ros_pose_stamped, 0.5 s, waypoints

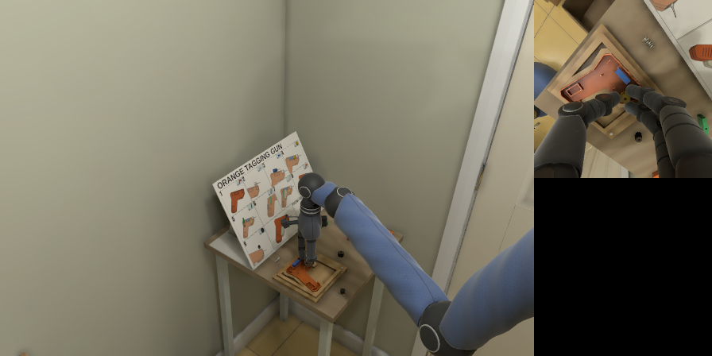R 635 -661 48, 0 0 -100, 42 -91 0, 7, tips 0 -15 177, 15 14 178, -15 14 178. Base. Camera 372 378 1056, 30 -78 -56, -94 -35 -1
pose: {position: {x: 0.6354, y: -0.6606, z: 0.0476}, orientation: {x: -0.977, y: -0.214, z: 0.000, w: 0.002}}
gripper: {position: 0.0066}
thumb: {thumb_x: 0.0000, thumb_y: -0.0152, thumb_z: 0.1766}
index: {index_x: 0.0152, index_y: 0.0139, index_z: 0.1782}
middle: {middle_x: -0.0152, middle_y: 0.0139, middle_z: 0.1782}
base: {forward: 0.0000, left: 0.0000, turn_left: 0.000}

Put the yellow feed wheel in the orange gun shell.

gripper: {position: 0.0138}
thumb: {thumb_x: 0.0000, thumb_y: -0.0195, thumb_z: 0.1766}
index: {index_x: 0.0152, index_y: 0.0181, index_z: 0.1783}
middle: {middle_x: -0.0152, middle_y: 0.0182, middle_z: 0.1784}
base: {forward: 0.0001, left: 0.0006, turn_left: 0.000}
